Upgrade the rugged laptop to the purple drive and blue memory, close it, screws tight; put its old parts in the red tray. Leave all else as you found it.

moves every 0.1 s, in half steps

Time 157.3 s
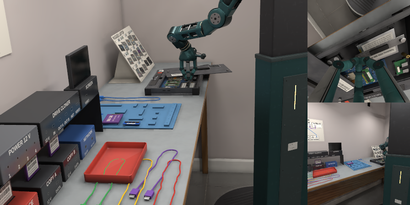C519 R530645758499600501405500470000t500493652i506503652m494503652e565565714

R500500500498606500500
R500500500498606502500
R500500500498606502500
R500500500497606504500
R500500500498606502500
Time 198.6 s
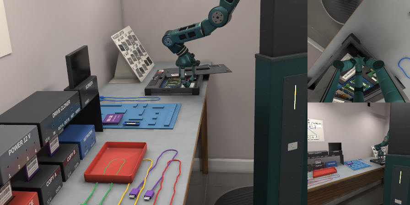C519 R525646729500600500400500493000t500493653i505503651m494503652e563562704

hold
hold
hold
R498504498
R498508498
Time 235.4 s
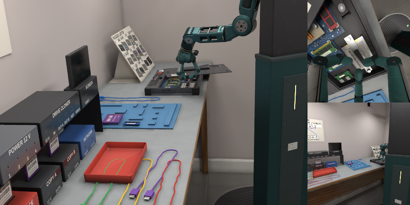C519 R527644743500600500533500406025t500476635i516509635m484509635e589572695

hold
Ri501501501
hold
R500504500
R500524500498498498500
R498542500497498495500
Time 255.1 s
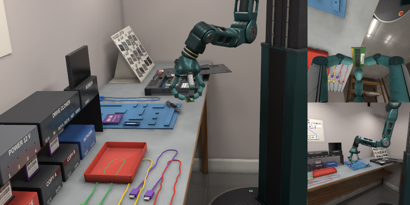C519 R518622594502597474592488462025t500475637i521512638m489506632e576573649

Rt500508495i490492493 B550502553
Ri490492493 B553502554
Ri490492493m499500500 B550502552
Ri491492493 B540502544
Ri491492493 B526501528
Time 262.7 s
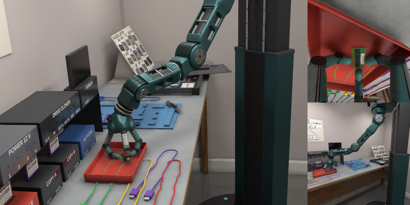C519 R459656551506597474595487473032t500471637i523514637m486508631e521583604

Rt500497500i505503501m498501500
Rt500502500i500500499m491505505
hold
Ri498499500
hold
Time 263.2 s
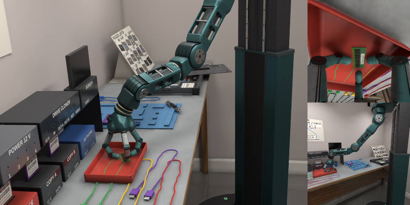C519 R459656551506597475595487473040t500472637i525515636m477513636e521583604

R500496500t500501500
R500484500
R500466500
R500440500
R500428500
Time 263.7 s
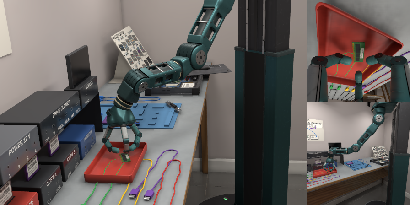C519 R459648551506597474595487473039t500472637i524514637m476514637e522585605

R500452500
hold
R500500500
hold
R500498500
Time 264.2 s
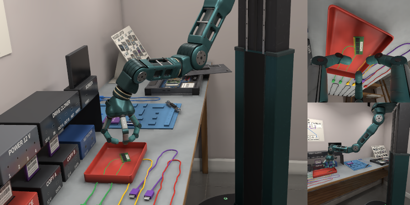C519 R459642551506596474595487473039t500472637i524514637m476514637e522585605

R500488500e500488500
R500472500e500470500
R500458500e500458500
R500452500e500456500
R500450500e500458500
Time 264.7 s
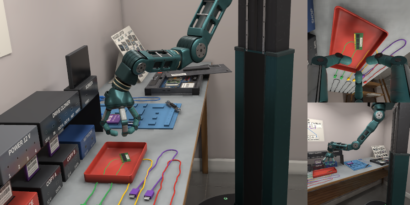C519 R459634551506596474595487473039t500472637i524514637m476514637e522577605

R500458500e500460500
R500472500e500460500
hold
hold
hold
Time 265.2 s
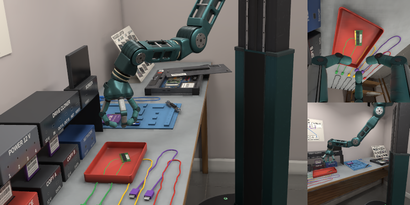C519 R459628551506597474595487473039t500472637i524514637m476514637e522570605

hold
hold
R503510547505516493500
R504520594510534485500
R503524612511540483500
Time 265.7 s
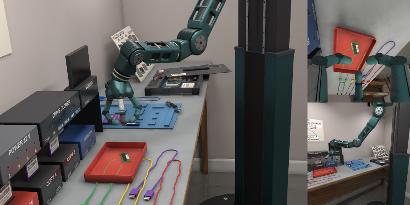C519 R460630564509597478589482457039t500473637i524514637m476514637e523572609

R503522612513538484500
R505520612513538484500
R505518610515540484500
R503516610515540484500
R505512612517538484500
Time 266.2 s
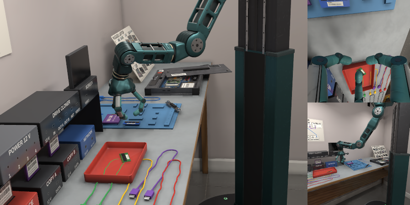C519 R461635592515597484566478428039t500473637i524514637m476514637e522576620

R509506613519536479500
R513500611520536475500
R511498609520538477500
R506506604519536483500
R498540581515528496500
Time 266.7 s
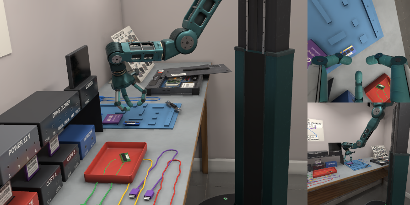C519 R464636623530595492532482407039t500473637i524514637m476514637e516574628

R490566551509518509500
R494550525505508509500
R497516508501502504500
hold
hold
R500500498
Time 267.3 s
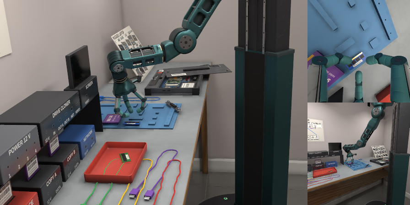C519 R463646630525597493525487404039t500472637i524514637m476514637e516574631

hold
R503508494
R506522489502498502500
R506530487501496504500
R506528489
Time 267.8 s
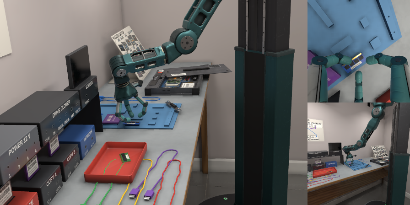C519 R464651628524597495527488404039t500472637i524514637m476514637e517575630

R503524494
R500520498500498500500
R500514500
hold
hold
hold
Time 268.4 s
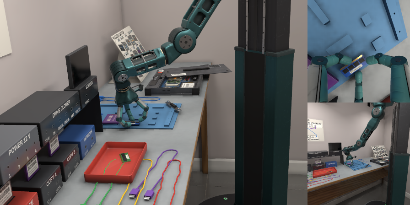C519 R464654627524597495528488405039t500472637i524514637m476514637e515574629

R500500500
hold
Rt500505500i495497500m504497500
hold
Rm504497500
Rt500499499i498499499m502499499
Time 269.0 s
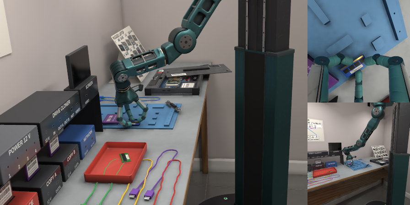C519 R464654627524597495528488405031t500476637i520511637m479512637e515574629

Rt500502498i496498497m505497497
hold
R500498500t500504498i496498498
R500492500
R500488500t500504498
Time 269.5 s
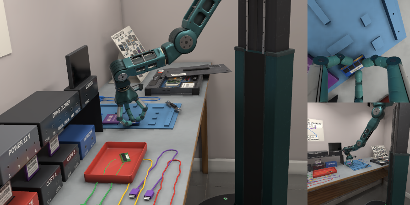C519 R464653627524597495528488405028t500476636i515509634m479512636e516574629

R500486500m505497498
R500482500
R500480500
R502484500
R502492500
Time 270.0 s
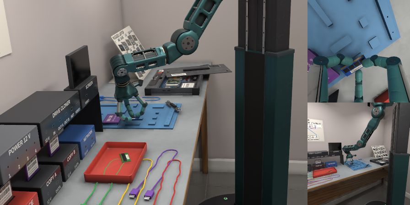C519 R464649627524597495528488405027t500476636i515509634m480512637e517575630

hold
hold
R502454510
R508412526
R523428560500500502500
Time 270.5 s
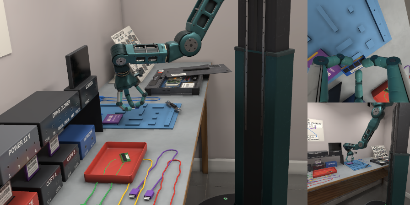C519 R465639630523597495528488405027t500476636i515509634m480512637e521577631

R534466594
R529488612500500500500
R518496616500500502500m505496497
R518500616502500502500m505496497
R525502615
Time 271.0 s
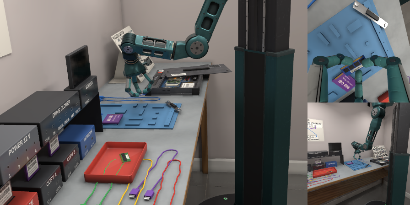C519 R472635659521598494528488405027t500476636i515509634m480512637e530583643

R533500612502500502500
R542500610
R548500607502498502500
R555500604
R562500599502500502500
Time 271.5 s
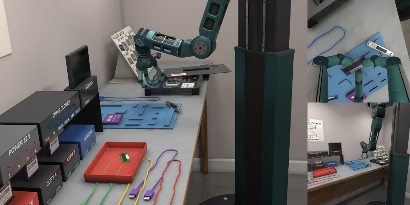C519 R485635692519598494529489405027t500476636i515509634m480512637e538585651

R566500597m504496497
R560500598502500502500
R553500603m504496497
R546500608502500502500m504496497
R542500610m504496497
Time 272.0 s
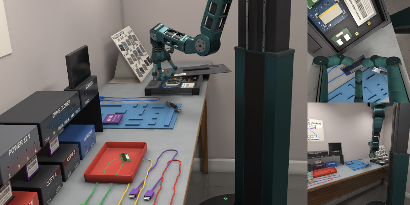C519 R500635720517598494529489405027t500476636i515509634m480512637e542584660

R542498610504498503500m504496497
R542500608m504496497
R542506608502500502500m504496497
R539518601m504496497
R527554571502500502500m504496497
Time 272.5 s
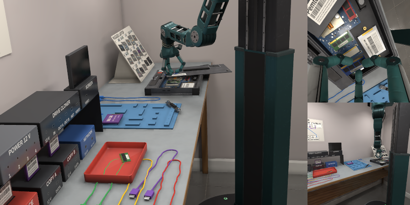C519 R512638749516599495529490405027t500476636i515509634m480512636e541578677

R514584541m504496497
R504560515m504496497
R498520500m504496497
Rm504496497
Rm504496497
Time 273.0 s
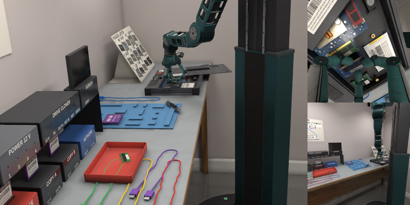C519 R513649752515599495529491405027t500476636i515509634m480512636e540575682

Rt500503499m503496498
Rm503496498
R496502497503500507500m503496498
R491504491506498515500m503496498
R492504489506498515500m503496498
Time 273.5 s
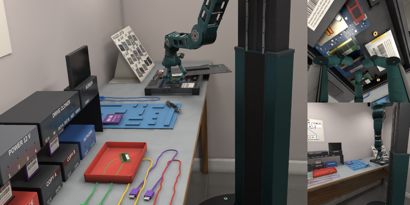C519 R511649751508600498531496405027t500476637i515509634m480512636e542577679

R497502493503498509500m503496498
Rm503496498
Ri501500501m503496498
Rm502496498
Rm502496498
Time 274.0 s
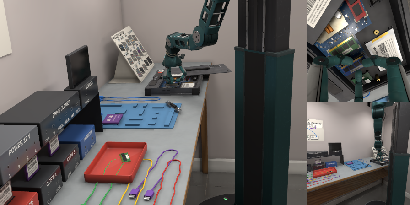C519 R511650751506600499531497405027t500476637i515509635m480512636e543579677

Rm502496498
R500498500m502496498
R500498500m502496498
Rm502496498
Rm502496498
Rm502496498
Rm502496498
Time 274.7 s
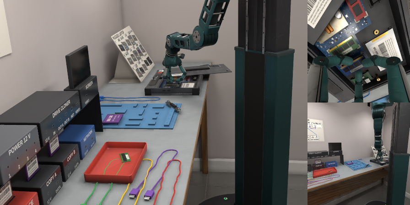C519 R511649751506600499531497405027t500476637i515509635m480512636e543579677

R500504498502502500500m502496498
R500510498502502498500m502496498
R500510500m502496498
R500506502m502496498
R500506500m502496498
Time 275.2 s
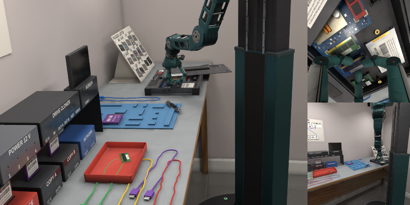C519 R511651751507600500531498405027t500476637i515509635m480512636e543578677

R500506500m502496498
R500506500m502496498
R500506500m502496498
Rm503496498
Rt500504498i499500499m504495498
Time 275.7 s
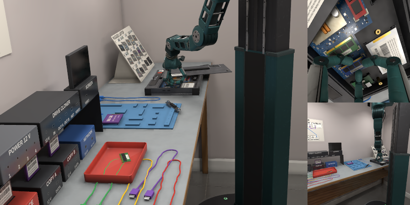C519 R511652751507600500531498405027t500476636i516509634m480512636e543578677

Rm503495498
Rm503495498
Rt500503499m503496499
Rt500501500m501499500
Rt500499500i501500500m499500500
Rt500498500i502501500m499501500
Rt500497500i503502500m498501500
Rt500497500m497502500
Rt500497500i502501500
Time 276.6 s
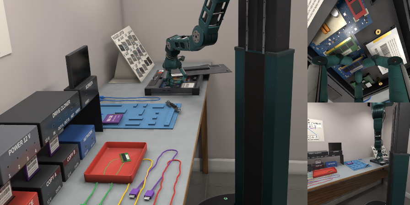C519 R511652751507600500531498405032t500474636i518510634m477513636e543578677

hold
Rt500497501m501500500
R500494500t500497501
R498484500t500497502
R490480502501500508500t500500501i503502501
R481482503500500514500t500502500i504502502
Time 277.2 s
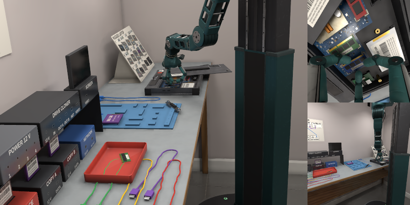C519 R510650751504600500531499405035t500471637i519511634m477513636e543579677

R485488504500500510500i504502502
hold
Ri502501501
Rt500504500i498499501m502499501
Rt500509500i493496501m507496501
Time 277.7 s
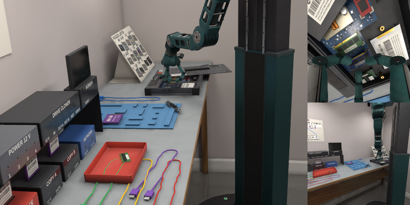C519 R508648751500600500531500405034t500475637i522513636m478513636e544579677

Rt500512500i490494500m510494500
Rt500511500i489494500m511494500
Rt500508500i495497500m505497500
Rt500502500i496498500m504497500
Ri499500500m501500500
Rt500500498i496498497m504497497
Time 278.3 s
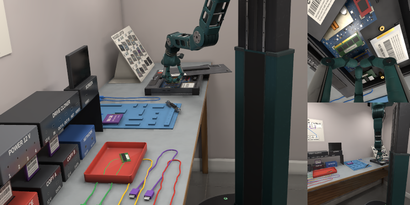C519 R508648751500600500531500405009t500487637i511506637m489506637e544579677

R500502498t500502500i499499500m501499500
R500506498t500502499i497498498m504498498
R500512500t500504497i494497496m506497496
R500512502t500500501i501500501m499500501
R500512500
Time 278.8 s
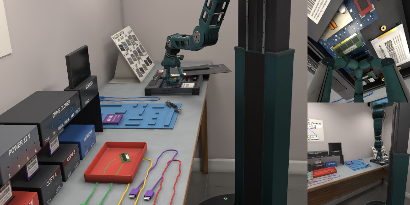C519 R508650751500600500531500405002t500490634i508505635m493504635e543579677

R500512500t500499502
R500512500
hold
R500506498t500496501i503502501m496502501
R500490498t500492501i507504501m493504501
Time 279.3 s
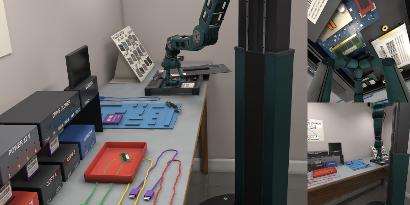C519 R508652751500600501531501405005t500489636i509505636m491505636e543578677

R500472498t500494501i505503501m495503501
R500458500t500493500i507504500m493504500
R502458498t500493500i507504500m493504500
R502474498i505503500m495503500
Rt500497500
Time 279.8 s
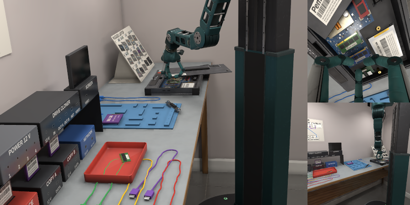C519 R508643751500600501531501405026t500478637i518511636m482511636e544579676

hold
hold
hold
hold
R501468518513504508500t500496500i504503500m496503500
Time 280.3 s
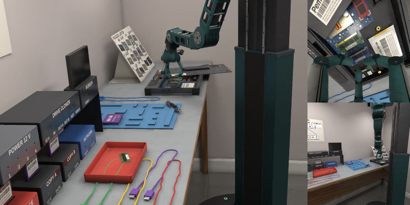C519 R508643751500600500531500405030t500477637i520511637m480511637e544579676

R503444535520512513500
R504464527504538513500t500496500
R502498514484564514500
R500508510481578517500
R501504508487580520500
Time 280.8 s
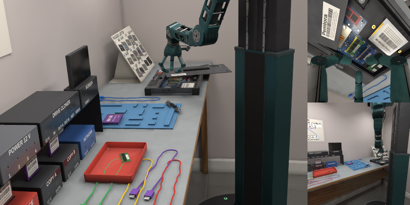C519 R508637757488599503487501401039t500472637i524514637m476514637e543577679

R501502506489580521500
R502502510489576521500
R504524525492554515500
R502542537495528507500
R500530526497510504500
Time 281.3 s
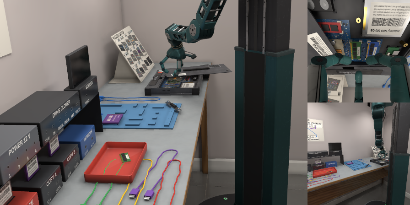C519 R509642762475597505437487423039t500472637i524514637m476514637e540571688

R500510510
hold
hold
hold
hold
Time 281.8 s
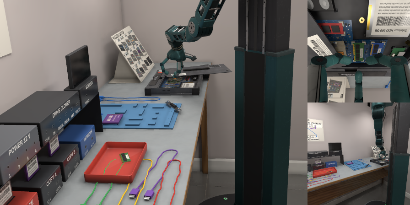C519 R509643763474596505436487424039t500472637i524514637m476514637e540570689

R498520502
R496540501500500498500
R498538500
R500526500
R500514498
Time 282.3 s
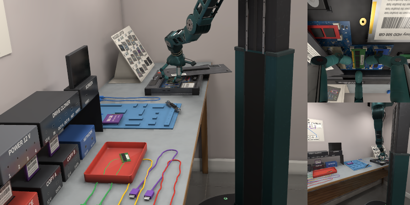C519 R508651764475597505436487424039t500472637i524514637m476514637e538567693

hold
hold
hold
R500502500t500506500i496498500m505497500
hold
hold
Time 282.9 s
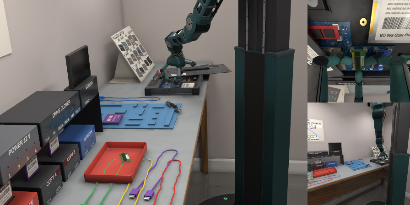C519 R508651764475597505436488424033t500475637i522513636m479512637e538567693

Rt500501499i498499499m502499499
Rt500504496i493496496m505497496
Rt500508495i489494493m509495494
Rt500510494i487493492m510494493
Rt500511494i486492492
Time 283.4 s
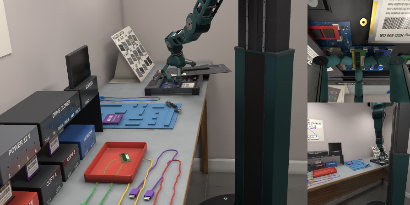C519 R508651764475597505436488424027t500475637i522513636m488507631e538567693

Rm504498498
Rm501499500
Rm500500501
hold
R498500498
R498498498
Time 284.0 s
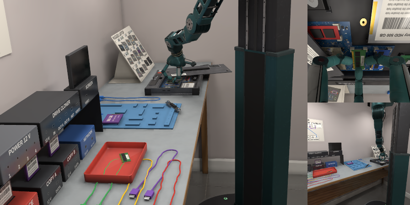C519 R508651764475597505436488424024t500475637i522513637m491505630e538567693

Rt500510495i487493493m499501501
R498494500t500509495i488493493
R498492500i489494493m498501501
R498490500t500508495m498501501
R498484500i491495494m497501502
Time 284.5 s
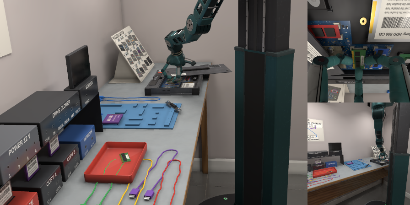C519 R508650764475597505436487424025t500475638i521512637m490506631e538568692

R500482498t500507495
R500480500
R502484500
Rt500508495i489494493m501499499
R500498500t500509495m502499498
Ri488493492
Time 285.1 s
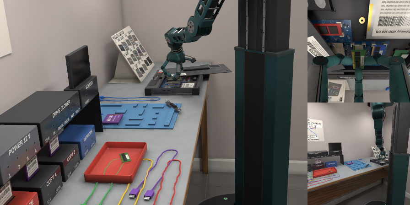C519 R508646763475597505436487424026t500475637i522512637m488507632e539570690

hold
R499478494
R495442479
R489428454
R482450418500498500500
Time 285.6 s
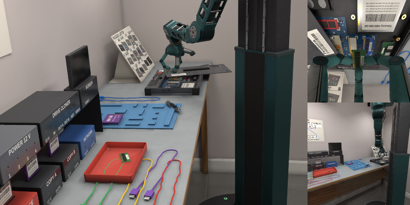C519 R507636759475597506436488424025t500475637i521512637m489506631e541575683

R475478389500496500500
R472490380500494498500
R472492378498490498500
R472492380498488498500
R472490380500486498500
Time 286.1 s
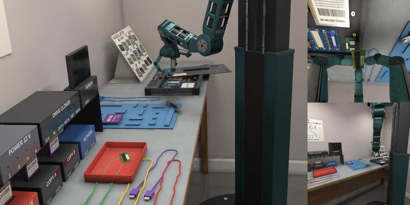C519 R499631724476597505442490419025t500475637i521512637m489506631e546585661

R472490380501484496500
R468490382501482496500
R450490391501478496500
R435490399501476494500
R429490398501474494500
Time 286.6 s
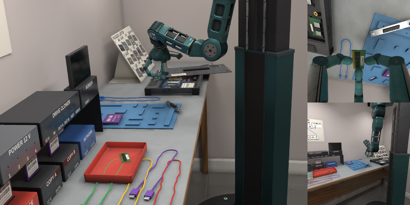C519 R486628694480598503459495409025t500475637i521512637m489506631e548587649

R433492397501472496500
R442492392501472496500
R451490387503470494500
R458490382503468494500
R466492381501468494500
